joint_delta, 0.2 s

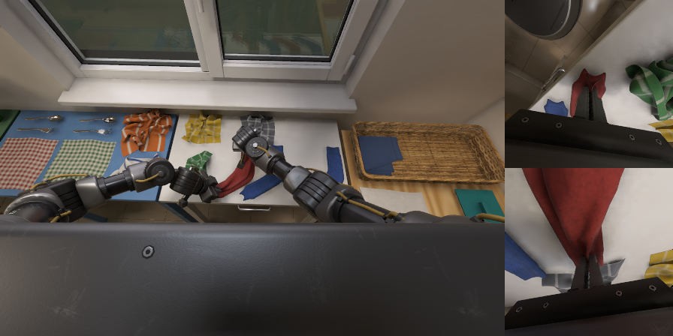R joints 30 -11 -46 49 5 -63 45, 581 20 825, 38 -1 -93, 3 100 0, 4. L joints 31 36 -74 99 -42 -40 58, 389 141 825, 19 -32 -93, 86 51 1, 4. Torso joints 930. Base. Head 0 64. Camera 112 0 1604, 44 0 -90, 0 -100 0

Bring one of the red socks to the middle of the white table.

R500500500500500500500512 L500500500500500500500513 B500500500
